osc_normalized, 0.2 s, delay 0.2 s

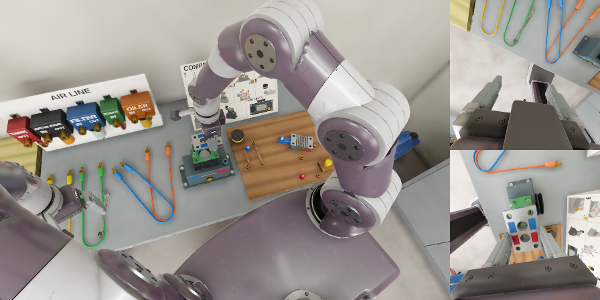R 430 -77 244, 0 -1 -100, 96 -26 0, 57. L 352 316 321, 0 0 -100, 0 -100 0, 94. Base. Camera 63 97 906, 41 -25 -88, -52 -85 0

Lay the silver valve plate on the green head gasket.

[0.021, 0.065, -0.057, 0.000, 0.000, 0.000, 0.01, 0.000, 0.000, 0.000, 0.000, 0.000, 0.000, -1.00, 0.000, 0.000, 0.000]
